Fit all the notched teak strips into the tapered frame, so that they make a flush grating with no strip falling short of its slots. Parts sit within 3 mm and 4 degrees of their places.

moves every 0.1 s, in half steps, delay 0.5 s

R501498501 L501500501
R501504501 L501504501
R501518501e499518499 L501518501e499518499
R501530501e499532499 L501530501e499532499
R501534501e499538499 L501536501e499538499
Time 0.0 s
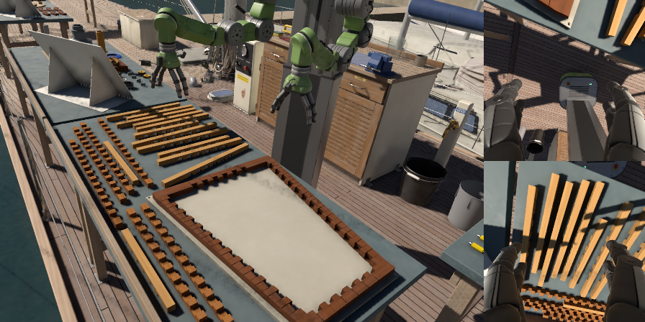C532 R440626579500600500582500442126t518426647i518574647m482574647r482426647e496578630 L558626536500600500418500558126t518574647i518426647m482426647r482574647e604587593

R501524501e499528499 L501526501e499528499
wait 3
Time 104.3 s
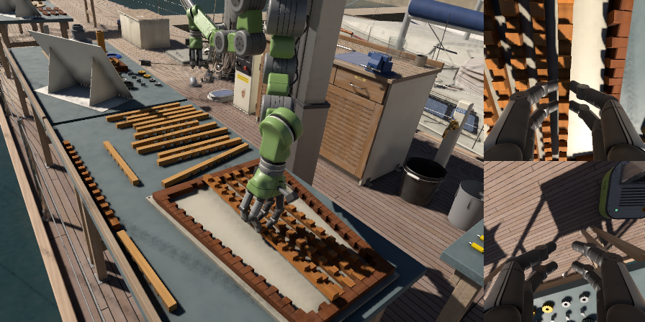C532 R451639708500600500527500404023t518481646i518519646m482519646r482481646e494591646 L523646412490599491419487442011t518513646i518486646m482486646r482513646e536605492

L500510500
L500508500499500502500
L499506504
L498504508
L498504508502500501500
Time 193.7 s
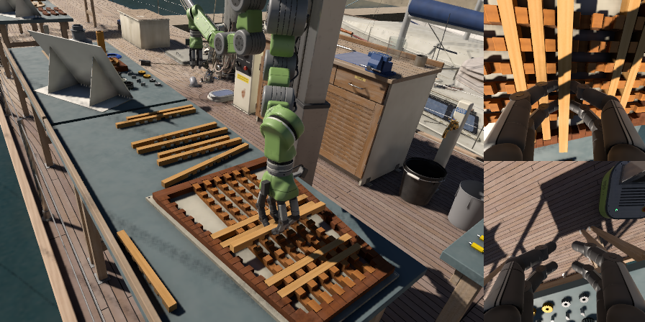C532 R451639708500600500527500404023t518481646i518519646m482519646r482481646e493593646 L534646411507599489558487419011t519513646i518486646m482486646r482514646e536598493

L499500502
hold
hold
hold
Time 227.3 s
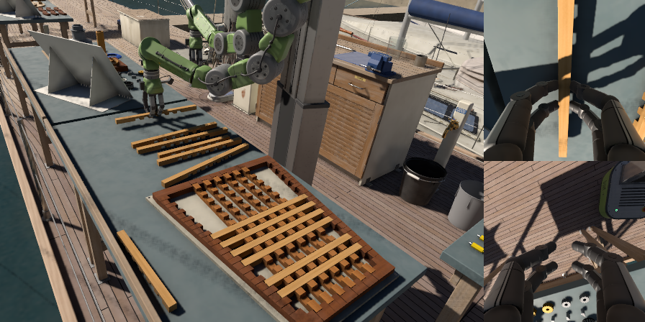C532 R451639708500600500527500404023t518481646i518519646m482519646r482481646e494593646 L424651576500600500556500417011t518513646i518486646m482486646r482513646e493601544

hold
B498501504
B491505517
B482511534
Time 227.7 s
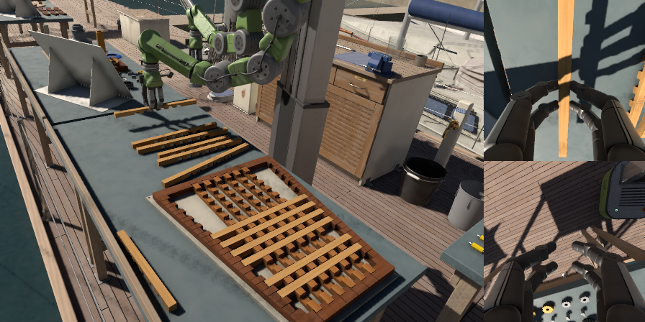C532 R451639708500600500527500404023t518481646i518519646m482519646r482481646e494593646 L423644576499600500556501417011t518513646i518486646m482486646r482513646e493599545

L507496496 B473516550
B466519562
B463520568
B463520567
B467518562
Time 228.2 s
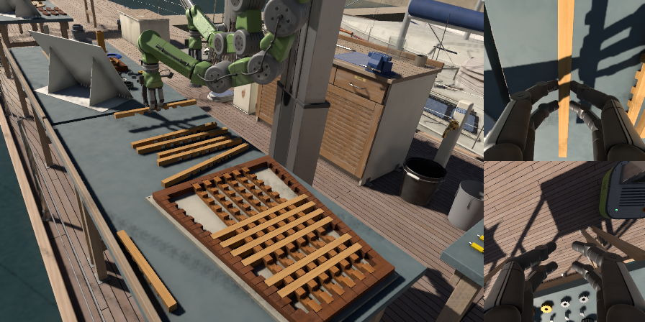C532 R450639707500600500529500404023t518481646i518519646m482519646r482481646e494593645 L424645574500600500558500418011t518513646i518486646m482486646r482513646e495599544

B473515551
B482510535
B491505517
hold
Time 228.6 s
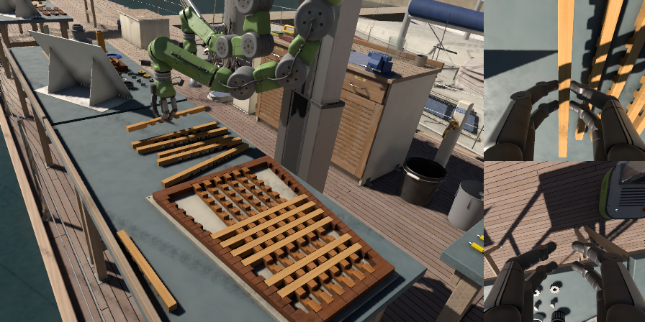C532 R445639689500600500542500409023t518481646i518519646m482519646r482481646e498593632 L439644553500600500569500427011t518513646i518486646m482486646r482513646e516599533

hold
hold
hold
hold
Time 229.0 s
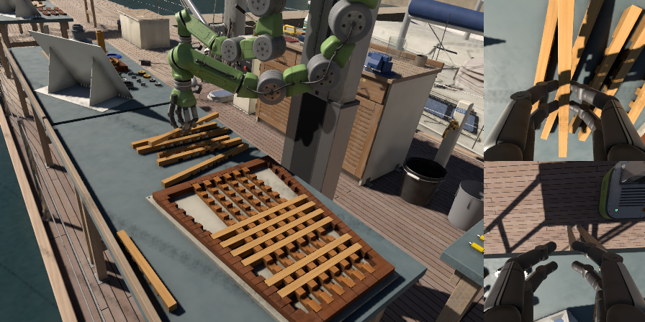C532 R443638667500600500558500418023t518481646i518519646m482519646r482481646e503593622 L461644533499600500580501440011t518513646i518486646m482486646r482513646e535598526

hold
hold
hold
hold
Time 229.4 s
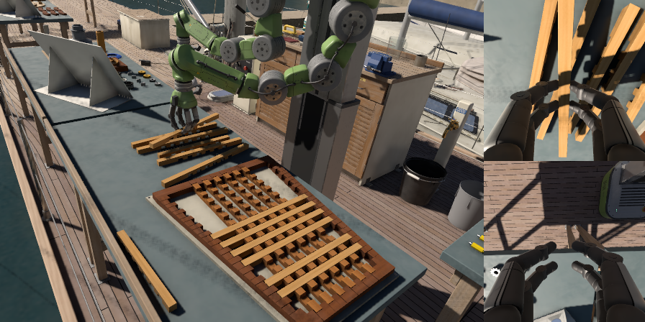C532 R442639666500600500558500419023t518481646i518519646m482519646r482481646e503593622 L460645532500600500581500441011t518513646i518486646m482486646r482513646e536598526

hold
L513494478500502500500
L529490452498504499500
L542486427497506498500
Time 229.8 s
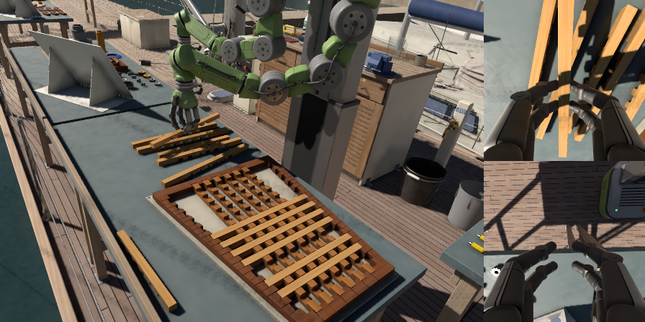C532 R443639666500600500558500419023t518481646i518519646m482519646r482481646e503593621 L461644532499600500581501441011t518513646i518486646m482486646r482513646e537599526

L550486410498508496500
L553488402498510496500
L554492401498510496500
L554494401495510497500
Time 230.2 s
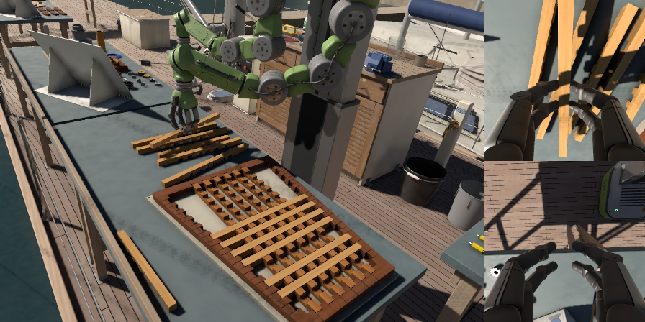C532 R442639666500600500558500419023t518481646i518519646m482519646r482481646e503593621 L461644532500600500581500441011t518513646i518486646m482486646r482513646e537599525

L554496401495510497500
L555498402495510497500
L557498403496510495500
L558500401495510497500
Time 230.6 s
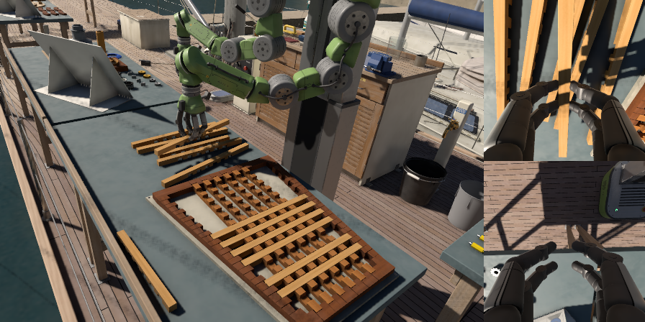C532 R443639666500600500558500419023t518481646i518519646m482519646r482481646e503593622 L471642513501600499577498436011t518513646i518486646m482486646r482513646e544599519

L558502401495510497500
L559502404495508497500
L560504405495508497500
L560504405495510497500
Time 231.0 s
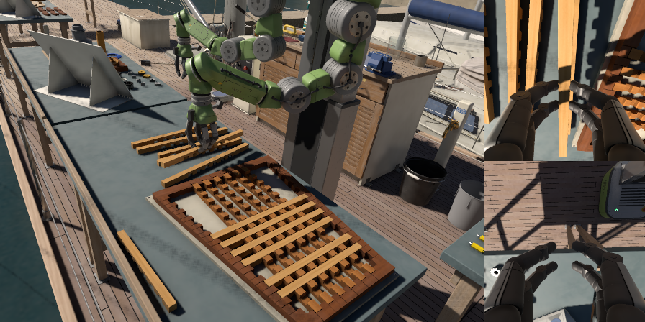C532 R442639666500600500558500419023t518481646i518519646m482519646r482481646e503593622 L480641495502600497573496432011t518513646i518486646m482486646r482513646e552599513

L560508405495510497500
L560512405495510497500
L558514411495508497500
L550512427497508498500
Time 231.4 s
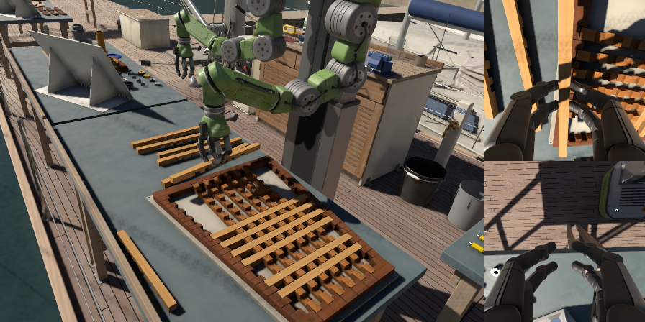C532 R442639666500600500558500419023t518481646i518519646m482519646r482481646e503593622 L492641475504600494568493427011t518513646i518486646m482486646r482513646e558599508

L537508445496506499500
L519504470
hold
hold
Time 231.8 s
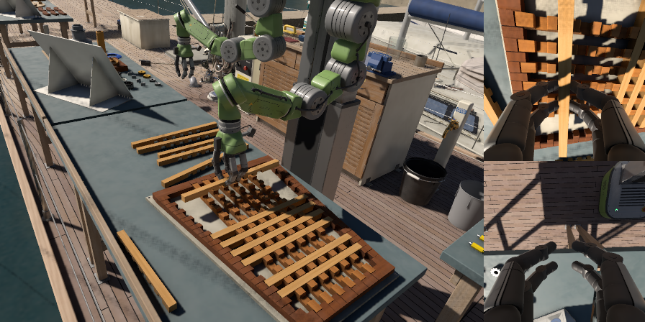C532 R442639666500600500558500419023t518481646i518519646m482519646r482481646e503593622 L506643452506599491561489422011t518513646i518486646m482486646r482513646e562600503

hold
hold
hold
L503504500
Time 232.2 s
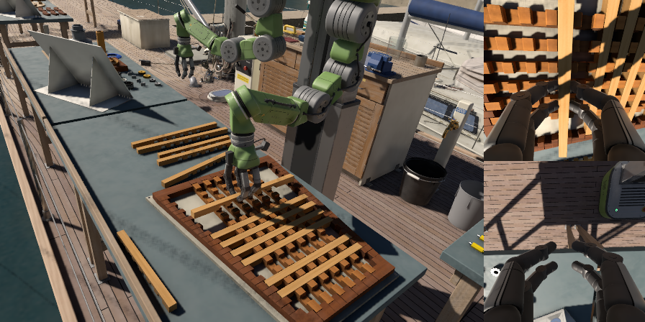C532 R442639666500600500558500419023t518481646i518519646m482519646r482481646e503593622 L513645440506599489558487420011t518513646i518486646m482486646r482513646e564600499

L504508501
L503510500
L502510501
L503510502501500498500
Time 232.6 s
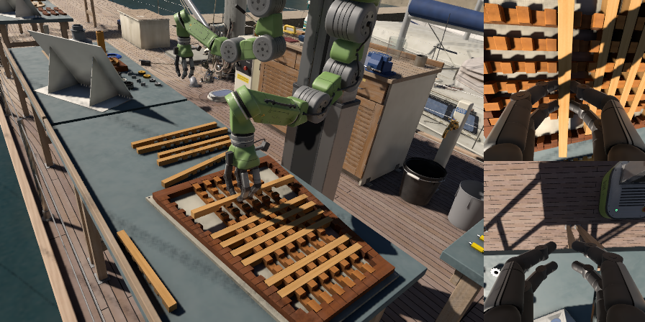C532 R442639666500600500558500419023t518481646i518519646m482519646r482481646e503593622 L513646440507599488558486420011t518513646i518486646m482486646r482513646e563601499

L508506503
L509504504
L507502505501500498500
L503504502
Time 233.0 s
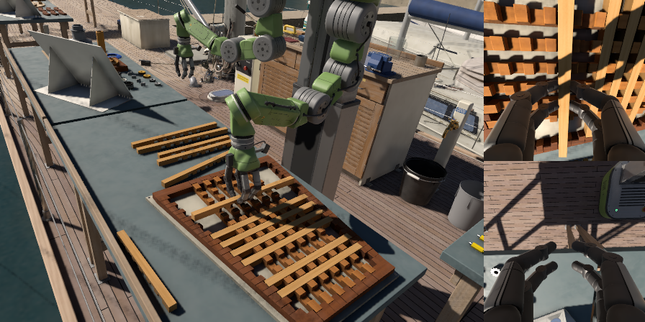C532 R442639666500600500558500419023t518481646i518519646m482519646r482481646e503593622 L513647440507599488558486420011t518513646i518486646m482486646r482513646e564601500

L502506504503500500500
L501506506505500503500
L503508502510500507500
L504508498513500509500
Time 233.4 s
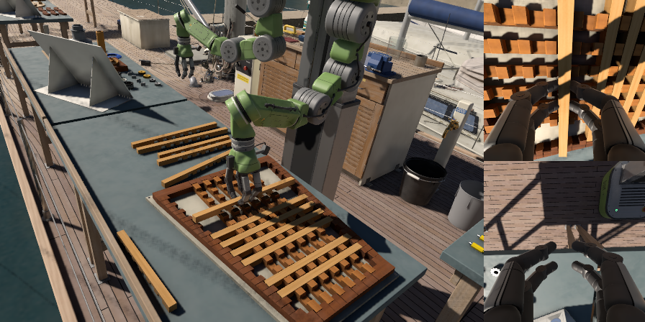C532 R442639666500600500558500419023t518481646i518519646m482519646r482481646e503593622 L514649441507599488558486420011t518513646i518486646m482486646r482513646e564602500

L504512498513500509500
L506512499510500507500
L506510499508500506500
hold
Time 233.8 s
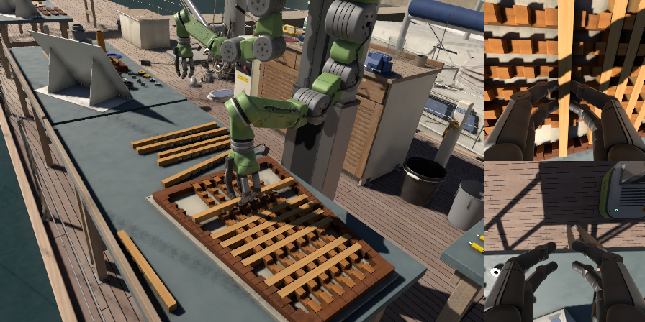C532 R442639666500600500558500419023t518481646i518519646m482519646r482481646e503593622 L514650441507599491558488419011t518513646i518486646m482486646r482514646e564602500

hold
hold
L503502502t500486494i500523489m500522490r500478490
Lt500499499i500503499m500502499r500498499
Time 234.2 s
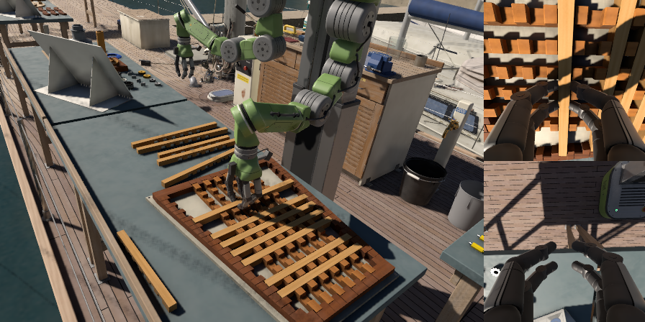C532 R442639666500600500558500419023t518481646i518519646m482519646r482481646e503593622 L514652441502600498558497419011t518513646i518486646m482486646r482513646e564602497

Lt500501500i500499500m500499500r500501500
L504502501t500501500i500499500m500499500r500501500
Lt500501500i500498500m500498500r500501500
Lt500502500i500498500m500498500r500501500
hold
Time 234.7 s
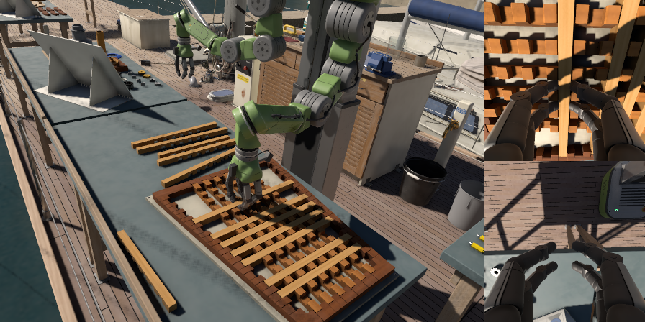C532 R442639666500600500558500419023t518481646i518519646m482519646r482481646e503593622 L514653441501600500558500419012t518514646i518486646m482486646r482514646e565603497

Li500498500
hold
Lt500499500
hold
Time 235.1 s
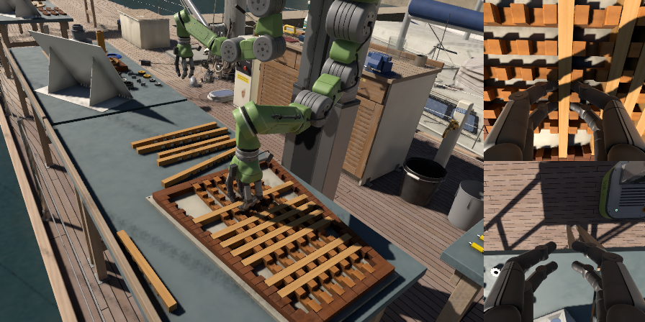C532 R442639666500600500558500419023t518481646i518519646m482519646r482481646e503593622 L514653441501600500558500419017t518516646i518483647m482484646r482516647e565603497

hold
L502486501
L499464504i500500499
L493450524500498500500
L480454559502496501500t500501500i500499500m500499500r500502500
L466466589502494501500t500502500
L461478603500492500500
L458486607500492500500t500502500m500499500r500501500
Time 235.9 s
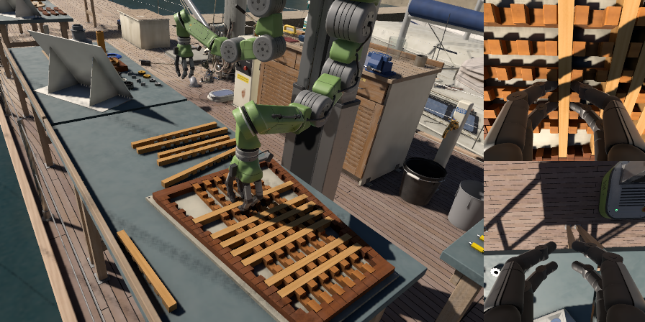C532 R442639666500600500558500419023t518481646i518519646m482519646r482481646e503593622 L514652441501600500558500419020t518517646i518481647m482482646r482517647e565602497

L459492609502492501500
L460494607503492500500e498500533
Re500500500 L463496606503492500500e500492532
L473500611502492501500e505500531
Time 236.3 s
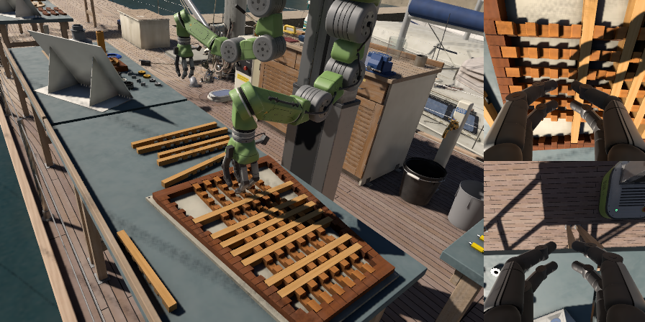C532 R443639666500600500558500419023t518481646i518519646m482519646r482481646e503593622 L511644449500600500560500420020t518517646i518481646m482482646r482518647e565600502

Re499506502 L493504613502492501500e522504535
Re499506502 L513506613502492501500e536504536
L530508610502492501500
L535514599502492501500
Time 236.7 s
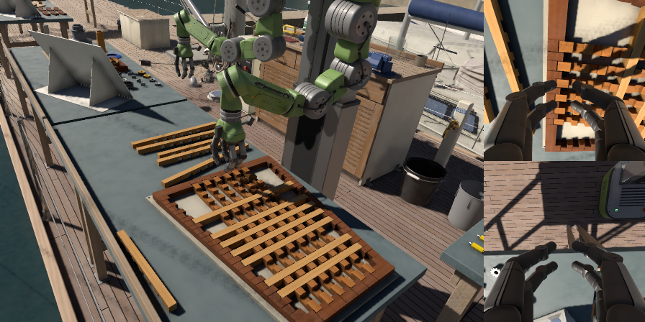C532 R442639666500600500558500419023t518481646i518519646m482519646r482481646e503593622 L501641474500600500565500424023t518519646i518481646m482481646r482519647e565601510

L533514578503494500500
L523510551503496500500
L511506523
hold
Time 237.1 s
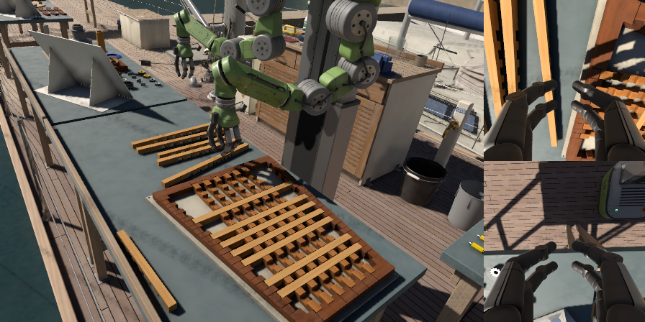C532 R442639666500600500558500419023t518481646i518519646m482519646r482481646e503594622 L498641497500600500570500428023t518520646i518481646m482481646r482519647e569601517

hold
hold
L487502481
L470508463
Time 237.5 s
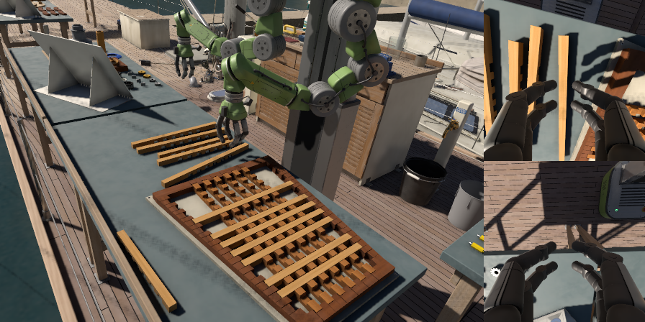C532 R443639666500600500558500419023t518481646i518519646m482519646r482481646e503594622 L504644514500600500573500431023t518520646i518481646m482481646r482519647e577604521

L454514450
L446516442
L442516436
L444516438
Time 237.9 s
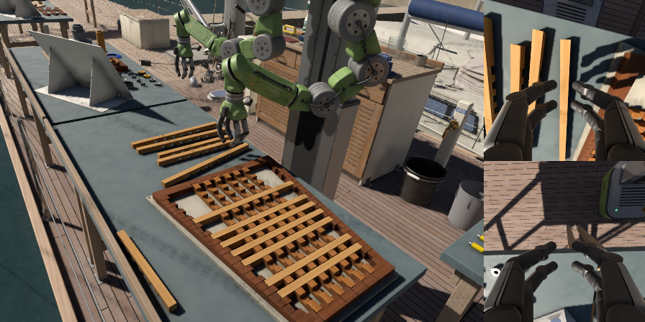C532 R442639666500600500558500419023t518481646i518519646m482519646r482481646e503594622 L504644515500600500573500432023t518520646i518481646m482481646r482519647e578604521

L452518443
L463522456
L480526476
L496528492t500498500i500502500m500502500r500497500
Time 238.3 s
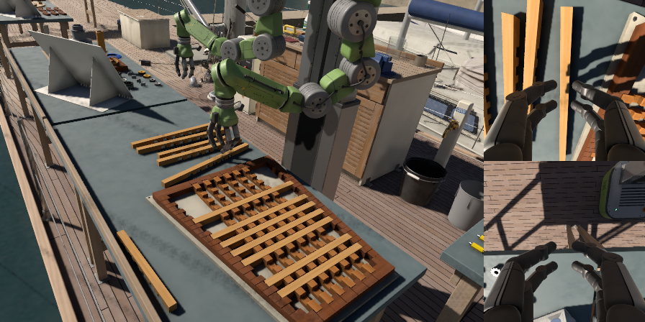C532 R442639666500600500558500419023t518481646i518519646m482519646r482481646e503594622 L495647506500600501573500431023t518520646i518481646m482481646r482519647e568605518

L503518500t500496500i500505500m500504500r500495500
Lm500504500r500495500
L503500500t500496500i500505500m500505500r500495500
Lt500496500i500501500m500502500r500499500
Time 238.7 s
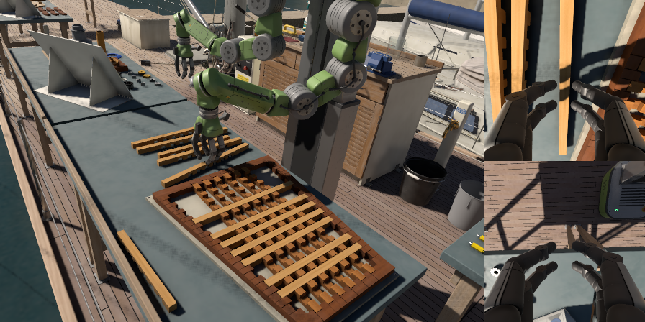C532 R442639666500600500558500419023t518481646i518519646m482519646r482481646e503594622 L485651495501600501573500431023t518520646i518481646m482481646r482519647e557604514

Lt500495498i500508497m500508497r500491496
L503498500t500485493i500523489m500523489r500476488
L503488500t500476487i500536479m500535479r500464479
L503476500t500475486i500538477m500537477r500463477
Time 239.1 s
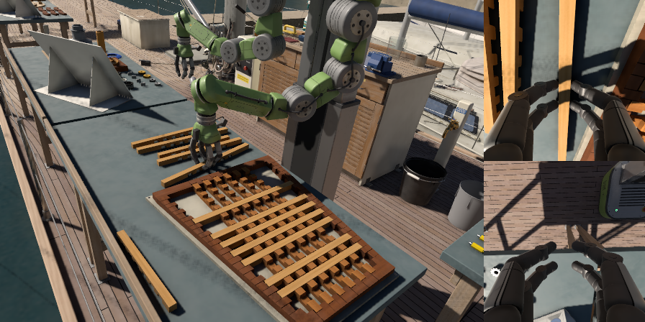C532 R443639666500600500558500419023t518481646i518519646m482519646r482481646e503594622 L483655493500600501573500431017t518516646i518484647m482483647r482516647e557606513

L503462500i500537477
L503456500
L503460500m500536478
L503470500
L502482501
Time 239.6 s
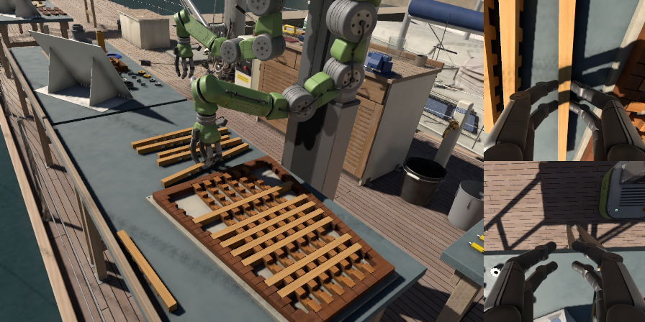C532 R442639666500600500558500419023t518481646i518519646m482519646r482481646e503594622 L483654493500600501573500432012t518514646i518486646m482485646r482513646e557606513

hold
hold
hold
L512488477498504499500
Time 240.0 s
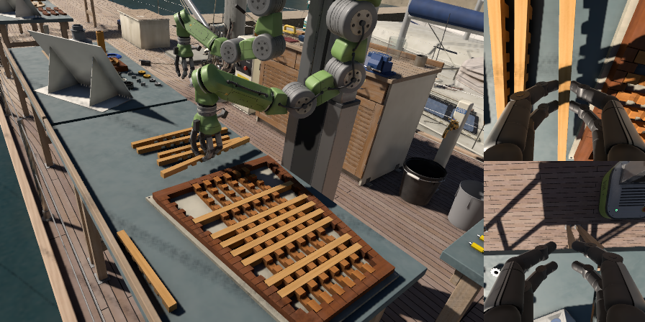C532 R442639666500600500558500419023t518481646i518519646m482519646r482481646e503594622 L483648493500600500573500432011t518513645i518486646m482486646r482513646e556603513

L522480452495508497500
L534482428493512493500
L541490411491514491500
L545500402491516491500
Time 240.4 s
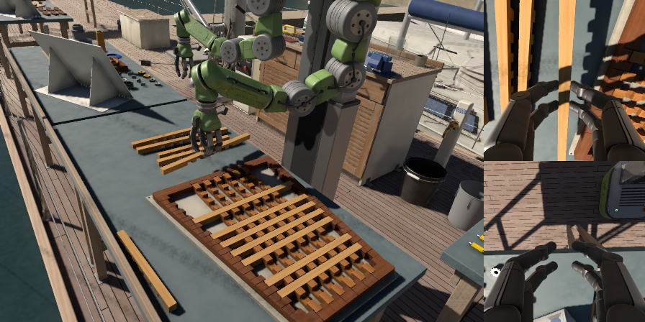C532 R442639666500600500558500419023t518481646i518519646m482519646r482481646e503594622 L483645493500600500573500431011t518513645i518486646m482486646r482513646e555602513

L544510404490516493500
L539518422490512493500
L530522445492508494500
L515514472
